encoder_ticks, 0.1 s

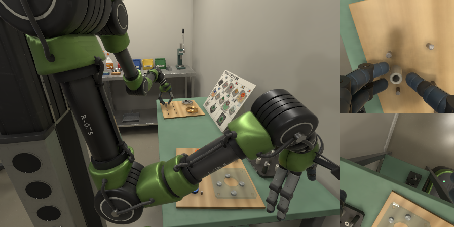R joints 14 1 127 23 -84 149, 514 -280 172, 17 -3 -98, -91 -38 -15, 126, tips 0 -75 146, 12 74 147, -12 74 147. L joints 70 28 69 40 -94 97, 343 720 40, 0 -1 -100, 95 -30 1, 21, tips 0 19 145, 12 -18 147, -12 -18 146. Torso joints 691. Base. Camera 191 -540 515, 13 90 -41, 99 -16 -3
2205,2065,3491,2309,1088,3747,126,0,-75,146,12,74,147,-12,74,147,2840,2370,2829,2508,983,3148,21,0,19,145,12,-18,147,-12,-18,146,691,0,0,2048

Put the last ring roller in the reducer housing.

2206,2065,3491,2310,1088,3747,126,0,-75,146,12,74,147,-12,74,147,2840,2367,2827,2507,989,3143,21,0,20,145,12,-19,147,-12,-18,146,691,0,0,2048
